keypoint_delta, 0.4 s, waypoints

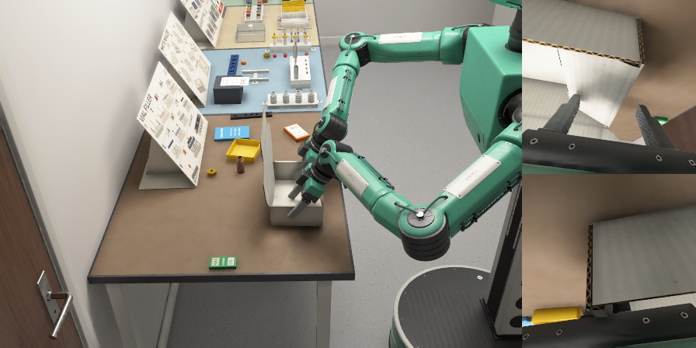R 62 1051 1471, -55 83 4, -5 1 -100, 9. L 43 1002 1254, -58 82 2, -4 0 -100, 79. Base. Camera 1075, -3 58 82, 100 5 0

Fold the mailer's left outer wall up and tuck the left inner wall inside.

R502509501492494492493495510 L498529486503501551499501448 B500500500
